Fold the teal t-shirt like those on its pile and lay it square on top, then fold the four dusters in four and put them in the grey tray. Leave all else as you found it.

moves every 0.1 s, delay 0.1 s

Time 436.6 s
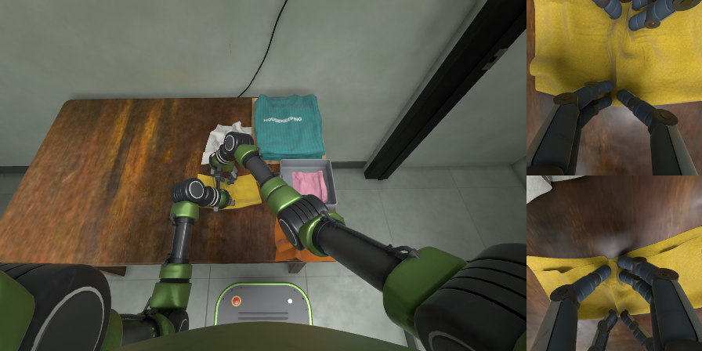C560 R467706365500600495600500493008t500488645i512513647m488512647e529631295 L465706339494596528600508496004t500512646i512491647m488491647e450652237 E500560

R498501499t500505500i500495500m500494500 L498501499t500495500i500506500m500506500
Rt500505500i500494500m500493499 Lt500495500i500506500m500506500
Rt500505500i500494500m500493499 Lt500494499i500506499m500506499
Rt500506499i500494499m500493499 Lt500493499m500505499
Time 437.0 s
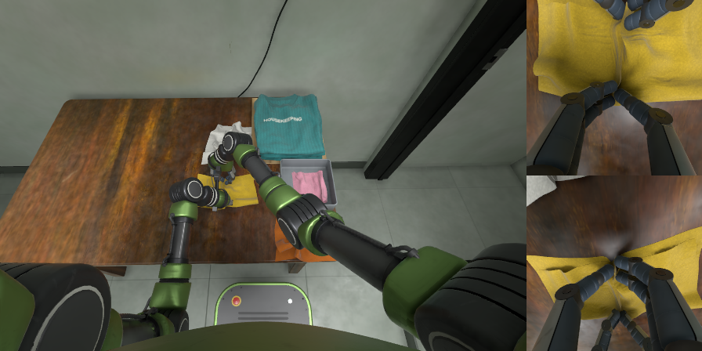C560 R466706365500600495600500493000t500492646i512508647m488507647e529630295 L464706339494596528600508496000t500508647i512496648m488495648e450652237 E500560

Rt500501499i500493499m500493499 Lt500494498i500505498m500505498
Rt500507497i500493497m500494497 Lt500489495i500510496m500510496
Rt500513494i500489495m500490495 Lt500483491i500514493m500514493
Rt500519491i500486493m500487493 Lt500482491i500515493m500515493
Lt500483491
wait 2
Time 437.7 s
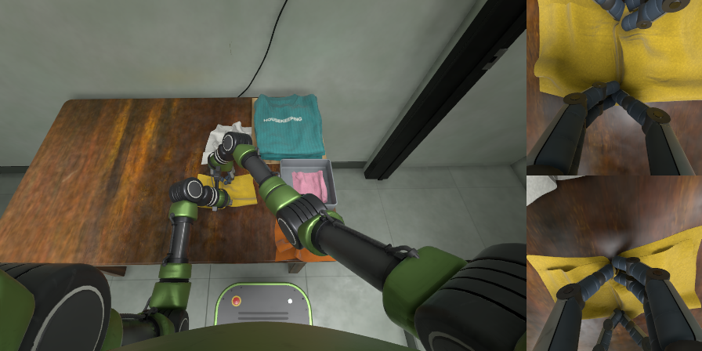C560 R466706365500600495600500493000t500493646i512506647m488505647e529630295 L464706339494596528600508496000t500505646i512498647m488496647e450652238 E500560

L500501499t500488493i500509495m500511495
L500499499t500502497i500495498m500497498
R501500500 L500497499t500518500i500482500m500482500
R501498499 L501495499t500519500i500476500m500476500
R501497499 L501492499501500500500t500522501i500476500m500478500
R501495499 L501492499t500512500i500486500m500488500
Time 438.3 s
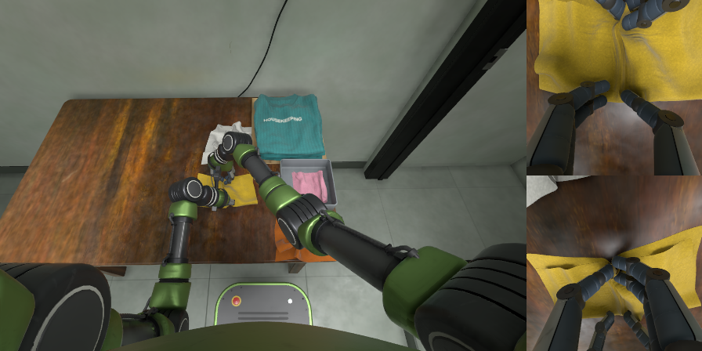C560 R466706365500600495600500493000t500493646i512506647m488505647e529630295 L464705339494596528600507496023t500521645i512482647m488479647e450652237 E500560

R501494499 L501492499
R501493499 L501492498501500500500m500499500
R501492499 L501492498
R501491499501500500500 L502492498501500500500
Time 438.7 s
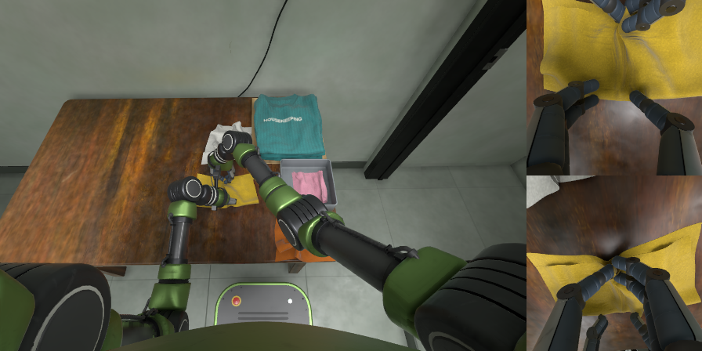C560 R466705364500600495600500493000t500493646i512506647m488505647e529631294 L464703339494595529600507496040t500529645i512472646m488472647e450652237 E500560

R501490499 L502492498501500500500
R501490499 L502492498502500500500
R501491499 L502493498
R500492499 L502495498
